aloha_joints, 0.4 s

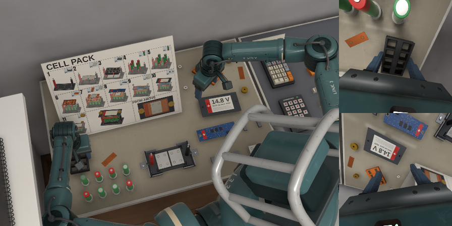R joints 89 29 -105 85 -89 75 -146, 508 -130 916, 0 0 -100, -39 92 0, 78. L joints 60 49 -75 73 74 -77 8, 512 356 819, -1 1 -100, 26 97 0, 63. Torso joints 435. Base. Camera -48 318 2144, 38 -21 -90, -46 -89 2
[1.040, 0.857, -1.315, 1.271, 1.285, -1.339, 0.147, 0.58, 1.558, 0.498, -1.826, 1.484, -1.560, 1.310, -2.557, 0.71, 0.435, 0.000, 0.000, 0.000]

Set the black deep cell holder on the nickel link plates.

[1.045, 0.862, -1.314, 1.283, 1.286, -1.348, 0.148, 0.52, 1.567, 0.502, -1.838, 1.484, -1.555, 1.308, -2.556, 0.71, 0.435, 0.000, 0.000, 0.000]
